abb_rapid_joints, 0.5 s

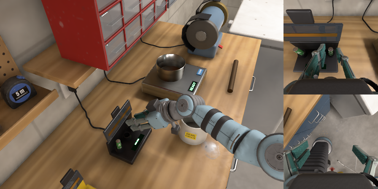R joints 70 0 45 0 -115 0, 553 -212 246, 0 0 -100, 0 -100 0, 120. L joints 15 39 63 5 -42 45, 467 608 65, 53 55 -65, 71 -70 0, 32. Torso joints 488. Camera -6 710 653, 69 -19 -70, -31 -95 -5
T_ROB_R: MoveAbsJ [69.7,0.0,45.3,0.0,-115.0,0.1], vmax, fine, tool0;
T_ROB_R: g_MoveTo 119.9;
T_ROB_L: MoveAbsJ [14.6,39.2,62.9,4.6,-42.3,45.3], vmax, fine, tool0;
T_ROB_L: g_MoveTo 32.3;
Set_torso [488.1];

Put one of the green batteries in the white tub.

T_ROB_R: MoveAbsJ [69.8,0.0,45.2,0.0,-115.0,0.1], vmax, fine, tool0;
T_ROB_R: g_MoveTo 120.0;
T_ROB_L: MoveAbsJ [14.4,39.2,63.0,4.7,-42.3,45.3], vmax, fine, tool0;
T_ROB_L: g_MoveTo 0.3;
